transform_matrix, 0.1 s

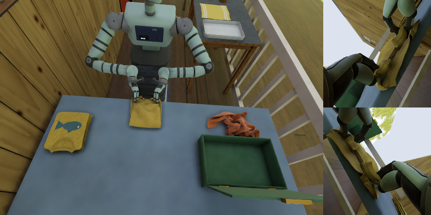R 526 -58 817, 62 1 -78, 74 32 59, 0, tips 14 38 102, 18 51 105, 3 50 105. L 524 84 818, 62 1 -78, -75 30 -59, 1, tips 14 -36 102, 18 -50 105, 3 -48 104. Base. Camera 1123 99 1697, -53 2 -85, -5 100 5
right matrix: -0.254 0.741 0.621 0.526 0.948 0.317 0.010 -0.058 -0.190 0.591 -0.784 0.817; gripper: 0.000; thumb: 0.014 0.038 0.102; index: 0.018 0.051 0.105; middle: 0.003 0.050 0.105
left matrix: -0.231 -0.749 0.621 0.524 -0.954 0.301 0.009 0.084 -0.194 -0.590 -0.784 0.818; gripper: 0.001; thumb: 0.014 -0.036 0.102; index: 0.018 -0.050 0.105; middle: 0.003 -0.048 0.104
base: 0.000 0.000 0.000

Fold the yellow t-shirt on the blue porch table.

right matrix: -0.255 0.744 0.617 0.528 0.948 0.318 0.008 -0.058 -0.190 0.587 -0.787 0.815; thumb: 0.015 0.048 0.097; index: 0.017 0.039 0.101; middle: 0.004 0.045 0.103
left matrix: -0.231 -0.750 0.620 0.526 -0.953 0.302 0.010 0.084 -0.195 -0.588 -0.785 0.816; gripper: 0.000; thumb: 0.014 -0.047 0.097; index: 0.017 -0.039 0.100; middle: 0.004 -0.043 0.102
base: -0.008 0.000 0.000
